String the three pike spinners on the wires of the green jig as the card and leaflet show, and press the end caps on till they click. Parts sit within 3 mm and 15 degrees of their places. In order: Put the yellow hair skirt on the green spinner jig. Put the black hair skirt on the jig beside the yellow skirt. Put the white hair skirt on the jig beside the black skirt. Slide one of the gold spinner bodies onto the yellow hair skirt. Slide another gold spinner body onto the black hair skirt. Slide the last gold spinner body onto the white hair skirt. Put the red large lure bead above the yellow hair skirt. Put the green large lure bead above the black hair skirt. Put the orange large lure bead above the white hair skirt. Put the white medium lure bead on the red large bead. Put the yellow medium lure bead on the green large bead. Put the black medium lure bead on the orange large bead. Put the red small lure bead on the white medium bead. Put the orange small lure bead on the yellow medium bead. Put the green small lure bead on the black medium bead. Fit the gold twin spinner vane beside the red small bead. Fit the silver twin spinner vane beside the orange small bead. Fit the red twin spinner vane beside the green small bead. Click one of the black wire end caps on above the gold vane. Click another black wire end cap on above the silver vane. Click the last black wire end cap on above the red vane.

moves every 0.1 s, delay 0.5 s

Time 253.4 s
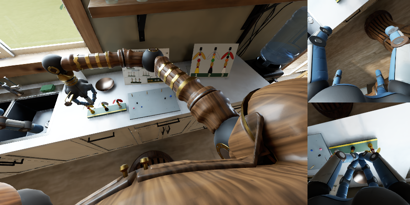C557 R394638340501600499426502568005t500486678i512500678m500511678r487500678e497574355 L398565258500600500590500544195t500610679i610500679m500390679r390500679e342531180

R498509500
R502506500
hold
hold
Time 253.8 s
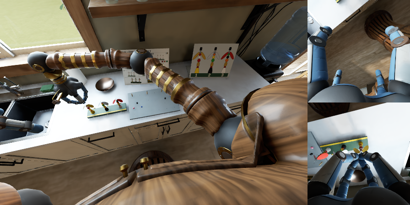C557 R383639341501600499426501568005t500487678i512500678m500511678r487500678e487573348 L398565258500600500590500544195t500610679i610500679m500390679r390500679e342531180

hold
R500503499m498469477r535500474
R500506499
R501508499
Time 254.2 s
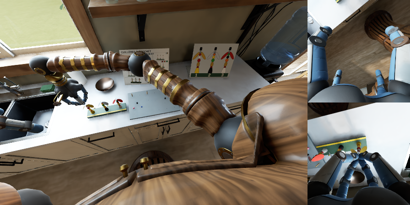C557 R382642342500600500426500568005t500487678i512500678m500511678r487500678e487574347 L398565258500600500590500544195t500610679i610500679m500390679r390500679e342531180

R502509499
R502510499
R501509499
R501506499
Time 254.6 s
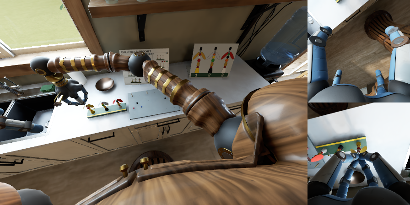C557 R382644342500600500426500568005t500487678i512500678m500511678r487501678e486575347 L398565258500600500590500544195t500610679i610500679m500390679r390500679e342531180

hold
hold
hold
hold
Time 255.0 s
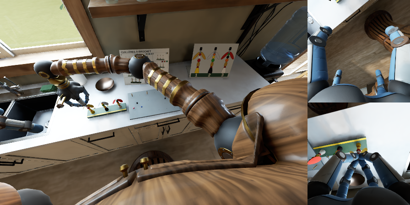C557 R382647342500600500426500568005t500487678i511500678m500511678r487501678e486577347 L398565258500600500590500544195t500610679i610500679m500390679r390500679e342531180

Rt500525482m497469477r535498474
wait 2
R502500500
R502496500
R502496500
hold
R502496499
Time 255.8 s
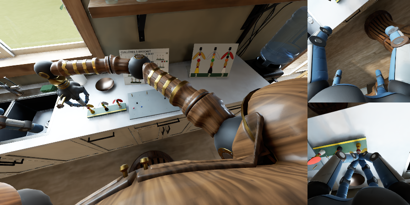C557 R381647342500600500426500568005t500487677i511500678m500512678r487501678e486577347 L398565258500600500590500544195t500610679i610500679m500390679r390500679e341532180

hold
Rt500519487i473500481m498475483r527499481
Rt500507496i490500495m499491495r510499495
Rt500499500i501500500m500501500r499500500
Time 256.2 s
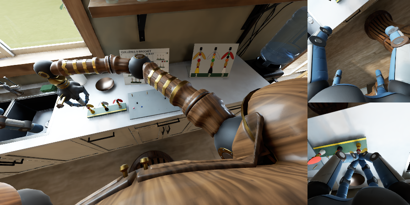C557 R382647342500600500426500568005t500487677i511500678m500512678r487501678e487577347 L398565258500600500590500544195t500610679i610500679m500390679r390500679e342531180

Rt500499500r499500500
Rt500498499i501500499m500501499r499500499
Rt500498499i501500499m500501499r499500499
Rt500497499i502500499m500503499r497500499
Rt500498500i502500499
R501498499t500500501m500502500
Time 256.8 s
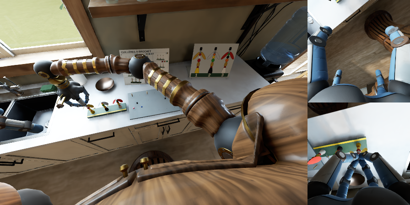C557 R382647341500600500426500568009t500485678i514500679m500514679r485501679e487577347 L398565258500600500590500544195t500610679i610500679m500390679r390500679e342531179

R501490499t500500501i504500501m500503501r498500501
R503483500t500499501i503500501r498499501e498489500
R510483501500499500500
R519487503
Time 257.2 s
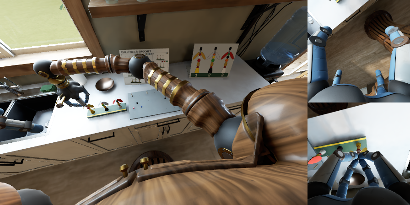C557 R382646342500600500426500568013t500483677i515500678m500516678r483501678e487577347 L398565258500600500590500544195t500610679i610500679m500390679r390500679e342531180

R532493508500498500500t500499500i501500500m500501500
R543497512e536503523
R549499513499498500500e541503524
R551499513499497499500t500499501e542505521
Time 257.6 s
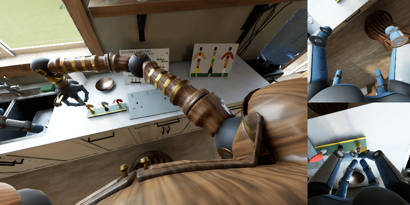C557 R383642342500600500426500568017t500482678i519500679m500518679r481501679e488574348 L398565258500600500590500544195t500610679i610500679m500390679r390500679e342531180

R552500512499497499500e544506519
R552501512499497499500e546505517
R553503513499497499500e545507514
R553504514500497499500e547505512
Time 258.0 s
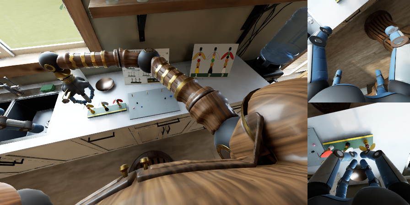C557 R397639346499600501425499566019t500481678i519500679m500519679r481500679e505575359 L398565258500600500590500544195t500610679i610500679m500390679r390500679e342532180

R552507514500497499500e546506509
R551509513499497499500e545508506
R550513512499497499500e544511503
R548518512e544511501
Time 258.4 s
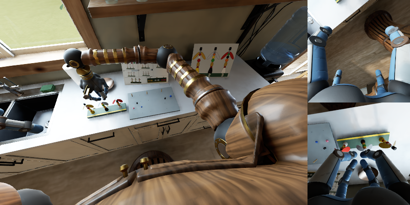C557 R419639352499600500421499562020t500480679i520500679m500519679r480500679e526577367 L398565258500600500590500544195t500610679i610500679m500390679r390500679e342532179

R542521510500498499500
R536521509500497499500
R529521507
R524520505500499499500
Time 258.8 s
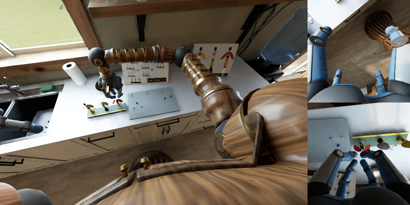C557 R442643358499600500419499558020t500480679i520500679m500519679r480500679e548581370 L398565258500600500590500544195t500610679i610500679m500390679r390500679e341532179

R518518503500498499500
R513515502
R508512502500500500500e505504498
R503508500e501502499
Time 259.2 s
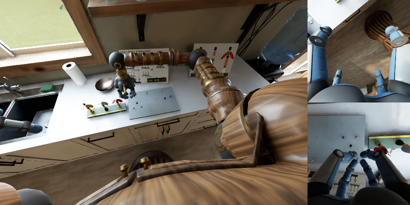C557 R459652362499600500417499555020t500480679i520500679m500519679r480500679e564586369 L398565258500600500590500544195t500610679i610500679m500390679r390500679e341532179

R501504499e499501500
hold
hold
hold
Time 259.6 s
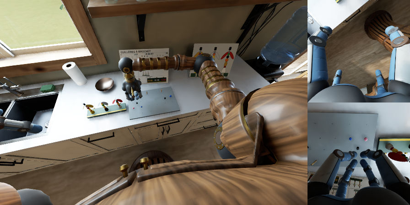C557 R466660364500600500416500554020t500480679i520500679m500519679r480500679e570590367 L397565258500600500590500544195t500610679i610500679m500390679r390500679e341532179

R502506499
R502514499
R501522499
R501527499
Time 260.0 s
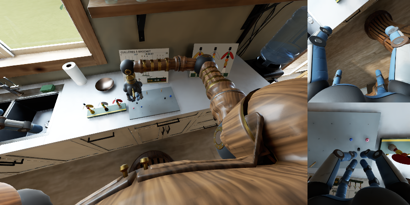C557 R466662364500600500416500554020t500480679i520500679m500519679r480500679e570590367 L398565258500600500590500544195t500610679i610500679m500390679r390500679e341532179

R501525499
R501519500e499507498
R502514499
R502510499
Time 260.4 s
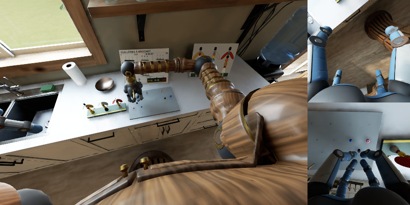C557 R466668364500600500416500554020t500480679i520500679m500519679r480500679e570593366 L398565258500600500590500544195t500610679i610500679m500390679r390500679e341532179

R501505499
hold
hold
hold
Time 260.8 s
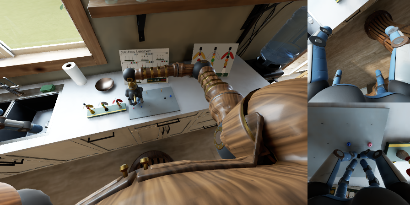C557 R466677364500600500416500554020t500480679i520500679m500519679r480500679e570598365 L398565258500600500590500544195t500610679i610500679m500390679r390500679e341532179

hold
Rt500506500i495500500m500496500r505500500
hold
Rt500506500i495500500m500495500r506500500
Rt500506500i495500500m500495500r506500500
Rt500506500i495500500m500495500r506500500
Rt500502499i498500499m500498499r503500499
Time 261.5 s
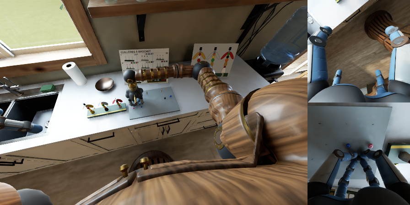C557 R466679364500600500416500554020t500480679i520500679m500519679r480500679e569598365 L397565258500600500590500544195t500610679i610500679m500390679r390500679e341532179

Rt500510493i485500490m500484490r516500490
Rt500520485i472500479m500471479r529500478
Rt500526481i464500472m500464472r536500471
Rt500524483i465500474r535500473
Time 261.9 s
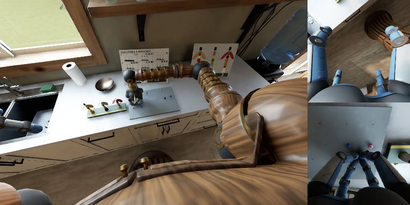C557 R466678364500600500416500554009t500487680i515500680m500515680r486500680e569598365 L397565258500600500590500544195t500610679i610500679m500390679r390500679e341532179

R502497499i466501474
R502492500
R501485500
R501479499
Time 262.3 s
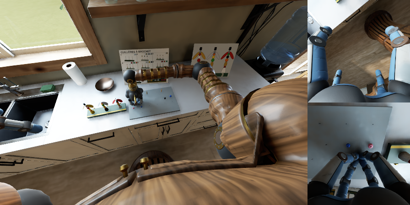C557 R466679364500600500416500554005t500489678i513500678m500514678r488500679e569598365 L397565258500600500590500544195t500610679i610500679m500390679r390500679e341532179

R498471498
R492462497e490480507
R483458494e479475509
R472460491
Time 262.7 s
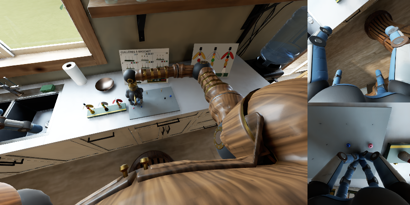C557 R466676364500600500416500554005t500489678i513499678m501514678r488500678e570597365 L398565258500600500590500544195t500610679i610500679m500390679r390500679e341532179

R465463489
R463464489
R462467488e457482502
R460470487e455481500
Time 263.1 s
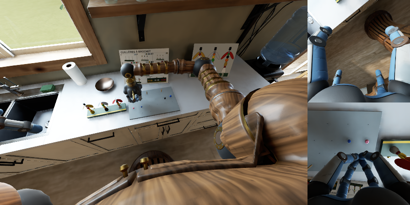C557 R463662363500600500416500554005t500489678i513499678m501514678r488500678e565589368 L397565258500600500590500544195t500610679i610500679m500390679r390500679e341532179

R457475487e453484497
R455481486e453487494
R456488486i466503474m499465473
R459495487
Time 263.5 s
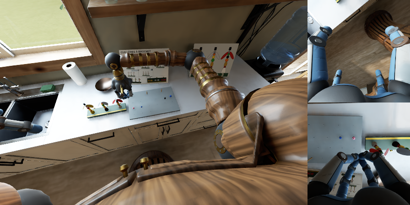C557 R447646359500600500416500554005t500489678i513499678m501514678r488500678e548581370 L398565258500600500590500544195t500610679i610500679m500390679r390500679e341532179

R464500489
R470504491e468500489
R477508492e477500491
R484510494
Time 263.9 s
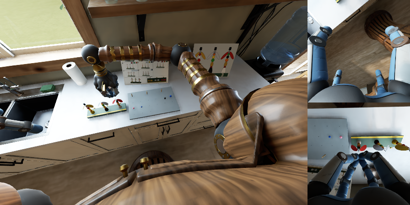C557 R427636353501600500416501554005t500489678i513499678m501514678r488500678e527575367 L398565258500600500590500544195t500610679i610500679m500390679r390500679e341532179

R491511497
R498510498
R501506499
hold
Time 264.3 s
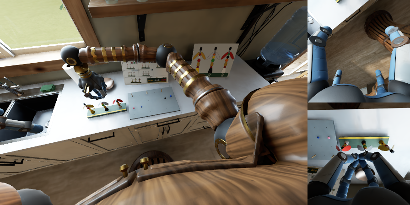C557 R412637349501600500416501554005t500489678i512500678m500514678r488500678e513575363 L398565258500600500590500544195t500610679i610500679m500390679r390500679e342532179

hold
hold
hold
hold
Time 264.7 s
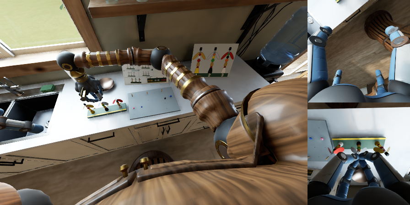C557 R408642347501600500416501554005t500489678i513500678m500514678r488500678e511577361 L398565258500600500590500544195t500610679i610500679m500390679r390500679e342532179

R502503499
R503507499
R503508499
R502508499
R501510499
R501510499
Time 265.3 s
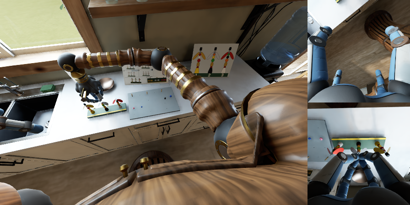C557 R407642348500600500416500554005t500489678i513500678m500514678r488500678e511577361 L398565258500600500590500544195t500610679i610500679m500390679r390500679e342532179

R502506499
hold
hold
hold
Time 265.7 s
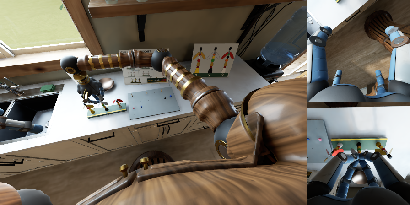C557 R408647347500600500416500554005t500489678i513500678m500514678r488500678e511580361 L398565258500600500590500544195t500610679i610500679m500390679r390500679e342532179

hold
R501501499t501522484i467502475
R501497499
R501496499
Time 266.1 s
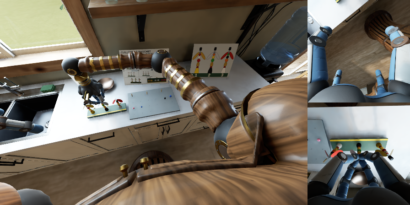C557 R407647348500600500416500554005t500489678i512500678m500513678r488500678e511581361 L398565258500600500590500544195t500610679i610500679m500390679r390500679e341532180

hold
hold
Rt500518489i474501483m500472481r527501481
Rt500506497i491500495m500490495r510500495
Rt500499500i501500500m500501500r499500500
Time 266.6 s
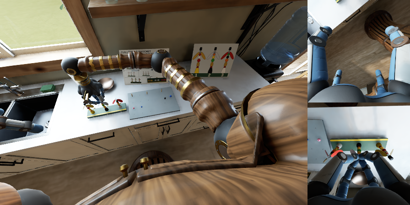C557 R408647347500600500416500554005t500489678i512500678m500513678r488500678e511580361 L398565258500600500590500544195t500610679i610500679m500390679r390500679e342532179

R502497499t500499500r499500500
Rt500499499i501500499m500501499r499500499
Rt500498499i501500499m500501499r499500499
Rt500495499i504500499m500504499r495500499
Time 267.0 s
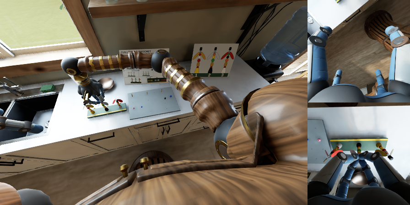C557 R408647347500600500416500554006t500488678i513500678m500514678r488500679e511580361 L398565258500600500590500544195t500610679i610500679m500390679r390500679e342532179

Rt500495500i505500500m500505499r494500499
Rt500496501i504500501m500504500r496500500
Rm500501501
R501498500
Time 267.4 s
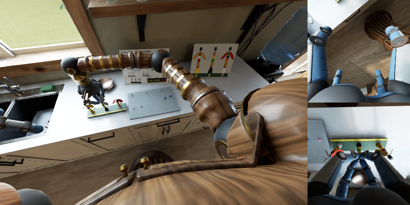C557 R408647347500600500416500554011t500486678i515500678m500516679r485500679e511580361 L398565258500600500590500544195t500610679i610500679m500390679r390500679e342532179

R501491500e497493500
R503483499e498489501
R509483500e504492503
R516488503e511497505
R528495507e524500509
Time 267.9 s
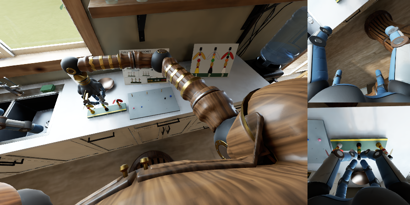C557 R408646347500600500416500554020t500481679i520500678m500521678r480500678e511580361 L398565258500600500590500544195t500610679i610500679m500390679r390500679e342532179

R540500509e535502512
R547503511
R550504511
R551505511e546507508
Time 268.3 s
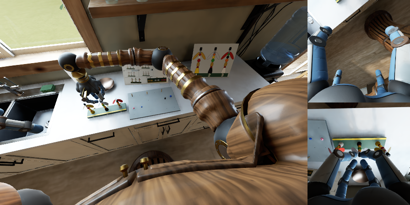C557 R410640348500600500416500554020t500481679i520500679m500520679r480500678e515576363 L398565258500600500590500544195t500610679i610500679m500390679r390500679e342532179

R551506512e547505506
R550506512e546507503
R550507511499501499500e547507501
R551507511499506499500e548505499
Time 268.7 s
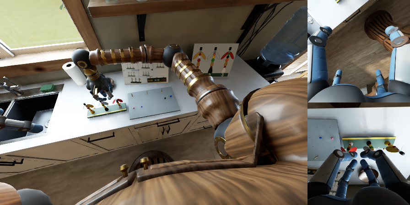C557 R427640352499600501416499554020t500481679i520500679m500520679r480500678e533578368 L398565258500600500590500544195t500610679i610500679m500390679r390500679e342531179

R551507512500511499500
R550507512500513499500
R550508511499514499500e546507491
R550508511499514499500e548507488
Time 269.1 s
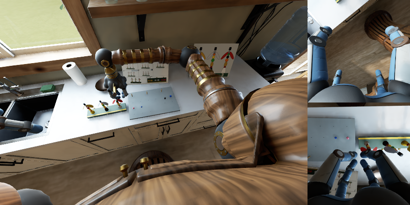C557 R449644358499600500416499554020t500481679i520500679m500520679r480500678e556582370 L398565258500600500590500544195t500610679i610500679m500390679r390500679e341532179

R550508512500514500500e546508485
R550508512500514499500e546506484
R550508511500513499500e544505482
R549508511500513499500e542505480
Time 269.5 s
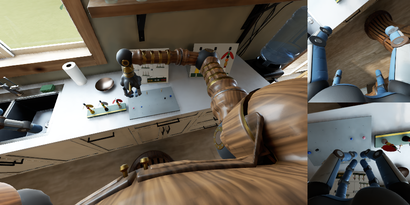C557 R471647363500600500426500567020t500481679i520500679m500520679r480500678e578585367 L398565258500600500590500544195t500610679i610500679m500390679r390500679e341532179

R548508511500513499500e541506478
R544508510500512500500e534504479
R539508509500511500500
R533508508500510499500
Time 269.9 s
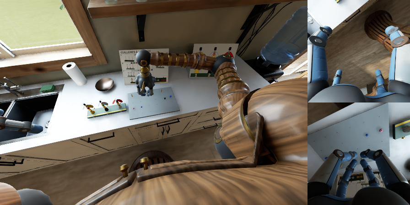C557 R493651369500600500442500582020t500481679i520500679m500520679r480500678e599588359 L397565258500600500590500544195t500610679i610500679m500390679r390500679e341532179

R528508506500508499500
R522509504500506499500
R516510503500504500500
R508509502
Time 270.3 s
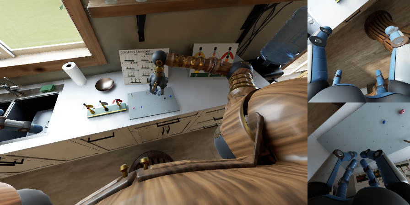C557 R512655374499600500459500591020t500481679i520500679m500520679r480500678e616591349 L397565258500600500590500544195t500610679i610500679m500390679r390500679e341532179

R503507500
R501503499
hold
hold
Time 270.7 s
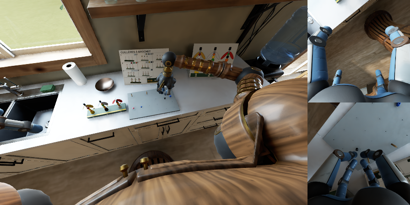C557 R524659376500600500469500595020t500481679i520500679m500520679r480500678e623593343 L397565258500600500590500544195t500610679i610500679m500390679r390500679e341532179

hold
hold
R500500499
hold
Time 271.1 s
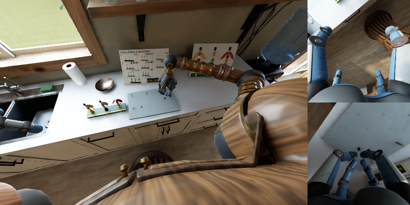C557 R525662377500600500470500595020t500481679i520500679m500520679r480500678e623594342 L397565258500600500590500544195t500610679i610500679m500390679r390500679e341532179

R500500499
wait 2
R501507498e499499501
R501515498e498504500
R501522499
R500526499
R501524499
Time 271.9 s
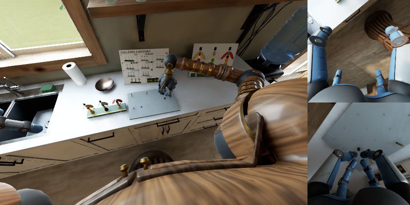C557 R525662377500600500470500595020t500481679i520500679m500520679r480500678e623594342 L397565258500600500590500544195t500610679i610500679m500390679r390500679e341532179

R501519499
R500514499
R500511499
R501506499
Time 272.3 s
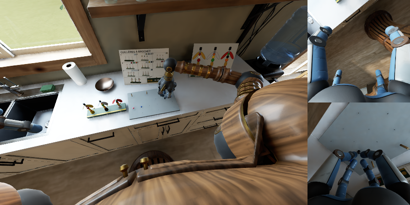C557 R525672376500600499470500595020t500481679i520500679m500520679r480500678e623598341 L397565258500600500590500544195t500610679i610500679m500390679r390500679e341532179

hold
hold
Rt500499500
hold
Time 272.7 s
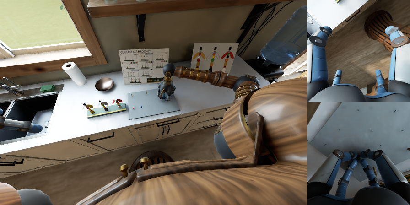C557 R525678376500600500470500595020t500481679i520500679m500520679r480500678e622602340 L397565258500600500590500544195t500610679i610500679m500390679r390500679e341532179

hold
Rt500504500i496500500m500496500r504500500
hold
Rt500504500i495500500m500495500r504500500
Rt500504500i495500500m500495500r505500500
Rt500504500i495500500m500495500
Rt500501500i495500500m499500500r505500500
Rt500505497i493500496m500492496r507500496
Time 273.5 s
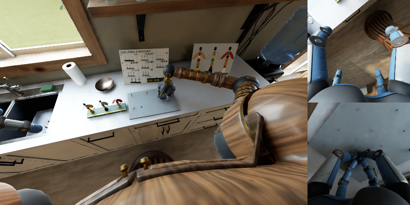C557 R525679377500600500470500595016t500482679i518500679m500518679r482500679e622602339 L397565258500600500590500544195t500610679i610500679m500390679r390500679e341532179

Rt500514491i479500486m500479486r521500486
Rt500523485i468500475m500466475r532500475
Rt500524483i465500473m500465473r534500473
R501497500t500523484i466500474m500466474r533500474
